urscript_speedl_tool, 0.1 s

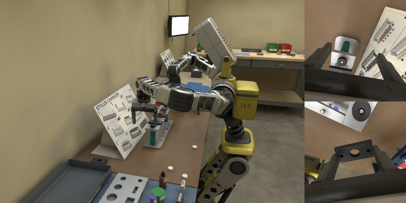R 164 558 1495, 16 98 7, -39 0 92, 73. L -37 537 1137, 2 100 8, -97 0 25, 97. Base. Camera 707, 0 35 94, 100 0 0

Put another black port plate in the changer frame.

speedl(in_tool([0.103, -0.027, -0.053, -0.12, 0.07, -0.68]), a=5) # right
rq_move(109) # right
speedl(in_tool([0.225, 0.063, -0.014, -0.01, -0.12, -0.03]), a=5) # left
rq_move(0) # left
set_base([0.000, 0.000, 0.00])
